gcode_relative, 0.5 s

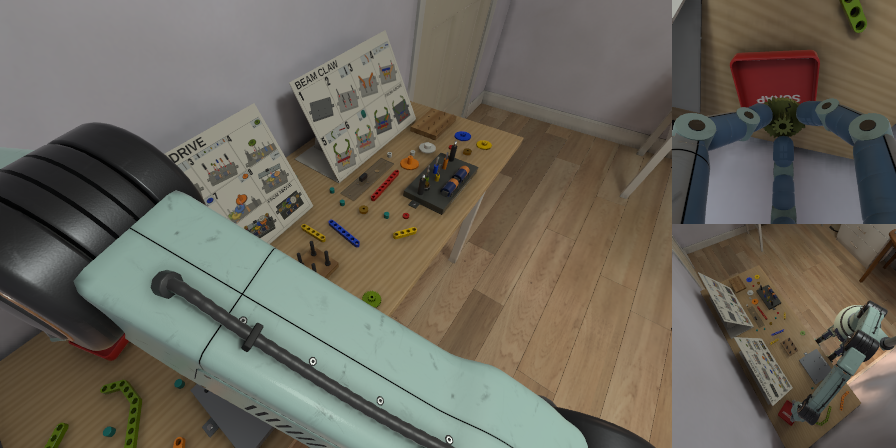R 621 212 844, 15 5 -99, 19 98 8, 25, tips 0 -19 146, 18 10 146, -18 10 146. Base. Camera 87 82 1355, 45 -46 -76, -76 -64 -6

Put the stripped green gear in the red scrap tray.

G91 G1 X12.4 Y5.2 Z-12.3 A0.2 B-0.6 C0.0 S10.1
